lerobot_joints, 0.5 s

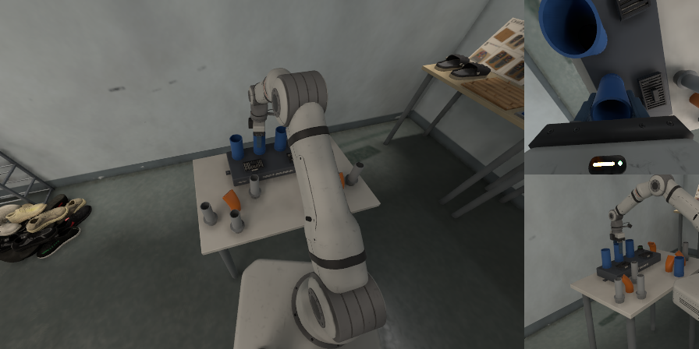R joints -18 50 74 1 56 105, 685 211 129, 0 1 -100, -100 -6 0, 53. Torso joints 448. Base. Camera -2 155 753, 62 4 -79, 6 -100 0
{"j1.pos": -18.5, "j2.pos": 50.1, "j3.pos": 73.8, "j4.pos": 0.6, "j5.pos": 55.9, "j6.pos": 104.6, "grip.pos": 49, "t1.pos": 448.4, "forward.pos": 0.0, "left.pos": 0.0, "turn_left.pos": 0.0}

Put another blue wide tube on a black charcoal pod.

{"j1.pos": -18.5, "j2.pos": 50.1, "j3.pos": 74.2, "j4.pos": 0.1, "j5.pos": 55.2, "j6.pos": 161.2, "grip.pos": 41, "t1.pos": 448.3, "forward.pos": 0.1, "left.pos": 0.0, "turn_left.pos": 0.0}
